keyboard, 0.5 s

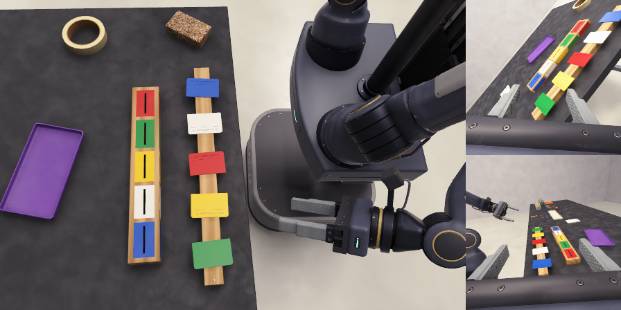R -46 538 684, -2 7 -100, -100 3 2, 110. L 138 598 147, -90 36 23, 42 68 60, 72. Camera 764, 6 92 39, 100 -6 0

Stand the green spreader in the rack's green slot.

L> a34 f37 s16 k47 e21 l6
